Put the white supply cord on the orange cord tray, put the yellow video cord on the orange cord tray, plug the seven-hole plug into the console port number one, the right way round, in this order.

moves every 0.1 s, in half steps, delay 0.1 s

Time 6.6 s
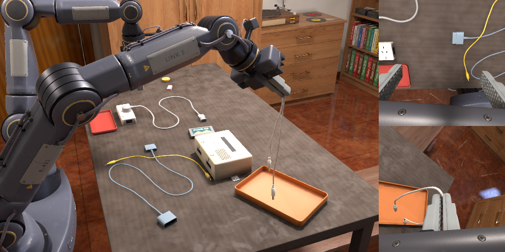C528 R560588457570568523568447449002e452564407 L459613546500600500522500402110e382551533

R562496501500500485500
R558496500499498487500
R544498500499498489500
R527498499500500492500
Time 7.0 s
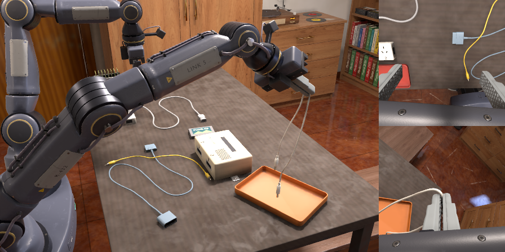C528 R574587457576561523563441450002e461573413 L459613546500600500522500402110e382551533

R511496499
hold
hold
hold
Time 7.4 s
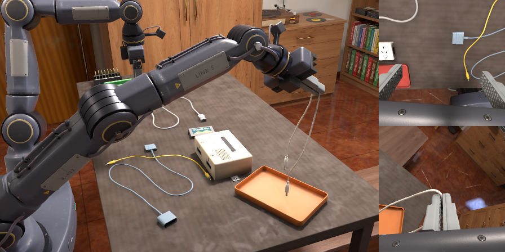C528 R578587457578558523561438450002e463576415 L459613546500600500522500402110e382550533

hold
hold
R495498496
hold
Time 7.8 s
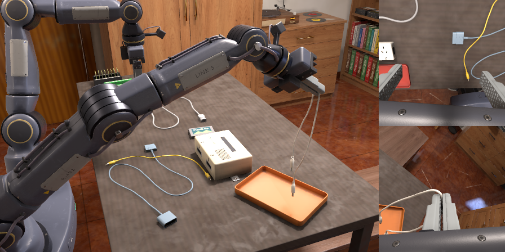C528 R578587458578558523561438450002e463576415 L459613546500600500522500402110e382551533

hold
hold
hold
R496498499
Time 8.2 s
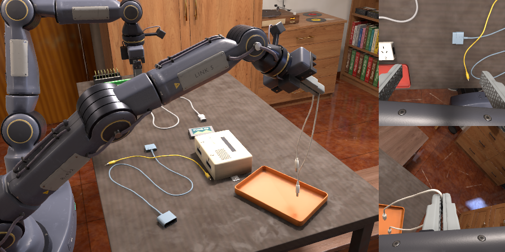C528 R578587457578558523561439450002e463576414 L459613546500600500522500402110e382551533

hold
hold
hold
hold
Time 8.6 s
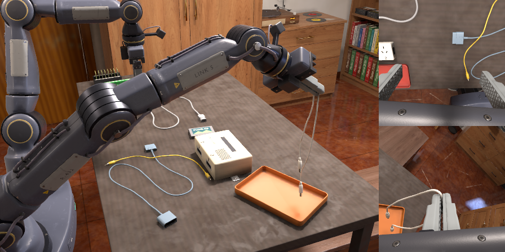C528 R578587457578558523561439450002e463576414 L459613546500600500522500402110e382551533

hold
hold
hold
hold
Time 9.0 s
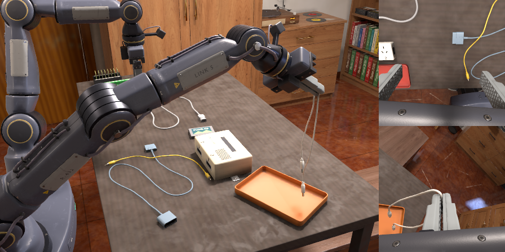C528 R578587457578558523561439450002e463576414 L459613546500600500522500402110e382551533

hold
hold
hold
hold
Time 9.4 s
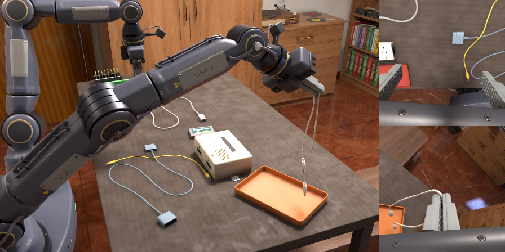C528 R578587457578558523561439450002e463576414 L459613546500600500522500402110e382551533

hold
hold
hold
hold
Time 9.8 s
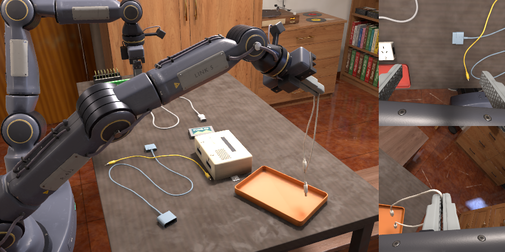C528 R578587457578558523561439450002e463576414 L459613546500600500522500402110e382551533

hold
hold
R499514502499500502500
R500532506498500506500
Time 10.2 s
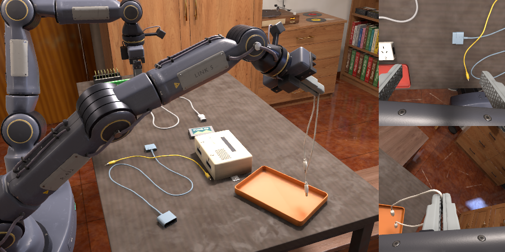C528 R578587457578558523561439450002e463576414 L459613546500600500522500402110e382551533

R495558511496500513500
R484578512496498522500
R470586512494498529500
R456582511490500535500
